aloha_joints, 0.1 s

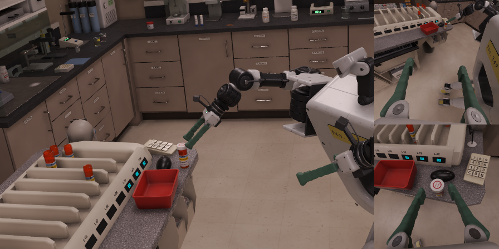R joints 125 138 -89 124 -56 -10 -83, 283 -758 117, 66 -31 -68, -43 -90 0, 65. L joints 108 49 -35 144 -64 23 -61, 345 68 335, 6 -84 -54, -100 -7 0, 124. Torso joints 495. Camera 1217 996 1030, -43 -81 -39, -85 51 -12
[1.892, 0.853, -0.610, 2.506, -1.115, 0.404, -1.072, 1.00, 2.184, 2.404, -1.550, 2.169, -0.970, -0.175, -1.448, 0.52, 0.495]

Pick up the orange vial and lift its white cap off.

[1.893, 0.853, -0.609, 2.505, -1.115, 0.406, -1.071, 1.00, 2.210, 2.363, -1.626, 2.120, -0.922, -0.211, -1.484, 0.52, 0.495]
